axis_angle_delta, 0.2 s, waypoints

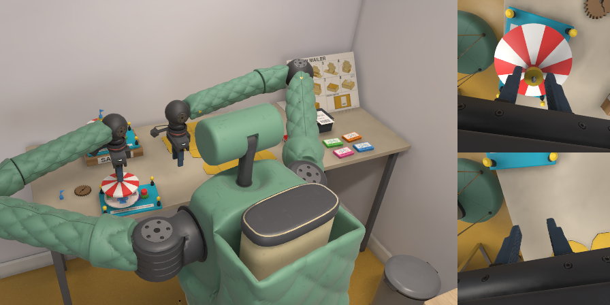R 568 -82 152, 0 0 -100, 99 -11 0, 40. L 608 138 138, 1 0 -100, 97 -23 1, 36. Camera -625 568 1155, 65 -49 -58, -56 -83 6

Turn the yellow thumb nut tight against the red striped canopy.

right position: -0.1 0.0 0.0; rotation: -0.10 -0.31 -0.95 0.3
left position: 0.1 0.0 0.0; rotation: 0.00 0.01 1.00 7.8; gripper: 1.7
